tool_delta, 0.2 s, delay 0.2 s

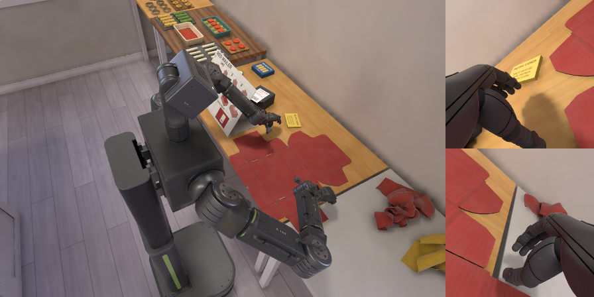R 443 1017 573, 22 97 7, 93 -23 29, 26, tips 13 18 105, 17 55 105, 4 57 105, -10 57 102, -23 60 92. L 281 1014 1002, 18 97 15, -76 24 -61, 76, tips 13 5 105, 18 -83 106, 3 -84 105, -10 -85 102, -23 -82 89. Base. Camera 1884, 1 77 64, 100 -1 0

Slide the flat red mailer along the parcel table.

R495505506499498504485t500508500i500491500m500492500r500492500l500492500 L500500499500500500501t500500500i500499500m500500500r500499500l500499500 B500500500
